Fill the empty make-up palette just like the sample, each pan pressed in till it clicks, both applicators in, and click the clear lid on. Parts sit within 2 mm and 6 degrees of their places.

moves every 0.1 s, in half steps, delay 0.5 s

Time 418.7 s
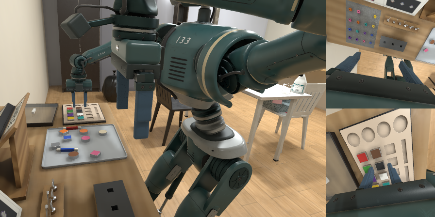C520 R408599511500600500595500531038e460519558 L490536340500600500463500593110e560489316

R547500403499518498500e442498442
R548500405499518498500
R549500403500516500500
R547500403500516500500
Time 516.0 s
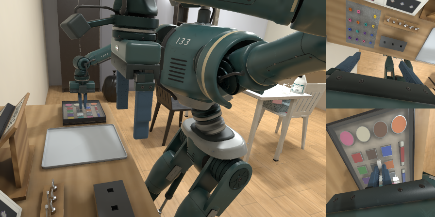C520 R409602517500600500592500539009e464520560 L490536340500600500463500593110e560489316

R500508500
R500514500
R500520500
R500524500
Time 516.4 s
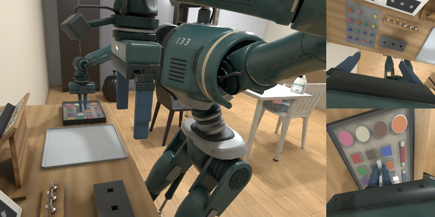C520 R409603517500600500592500539009e464520560 L490536340500600500463500593110e560489316

R500524500
hold
hold
R500512500
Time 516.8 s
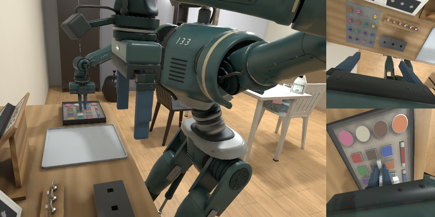C520 R409603516500600500592500539009e463520560 L491536340500600500463500593110e560489316

R500504500500500500517
R500500500
hold
hold
hold
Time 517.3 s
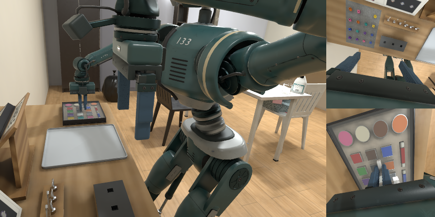C520 R409603517500600500592500539009e464520560 L491536340500600500463500593110e560490316

R500490500
R502474499500500500540
R502456501500500500540
R505440503500500500540
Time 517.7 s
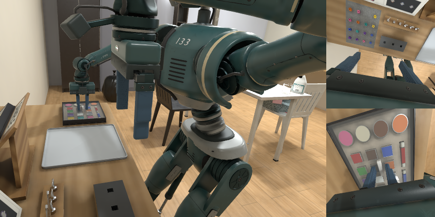C520 R409603516500600500592500539026e464521560 L490536340500600500463500593110e560490316

R514428506500500500540
R521422508500500500540
R526430511500500500540
R528440511499500498540
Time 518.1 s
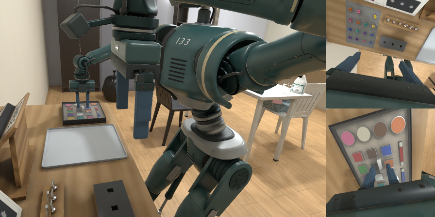C520 R410598517500600500592500539039e466520561 L490536340500600500463500593110e560489316

R524452510501500498534
R519464509
R512476505500500500500
R507484504
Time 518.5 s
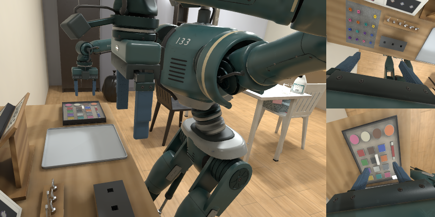C520 R414581518499600500592501539075e473519565 L490536340500600500463500593110e560489316

hold
R502498499
hold
hold
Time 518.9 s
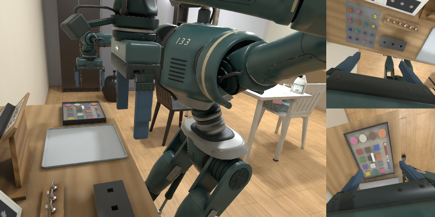C520 R418573520500600500592500539109e477519566 L490536340500600500463500593110e560489316

hold
hold
hold
hold
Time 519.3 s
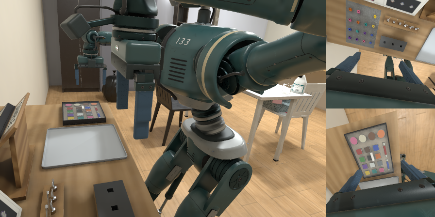C520 R419572520500600500592500539109e478519566 L490536340500600500463500593110e560489316

hold
hold
hold
hold
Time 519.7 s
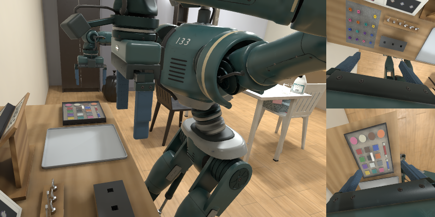C520 R419572520500600500592500539109e478519566 L490536340500600500463500593110e560489316

hold
hold
hold
hold
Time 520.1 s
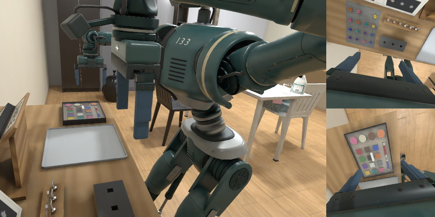C520 R419572520500600500592500539109e478519566 L490536340500600500463500593110e560489316

done
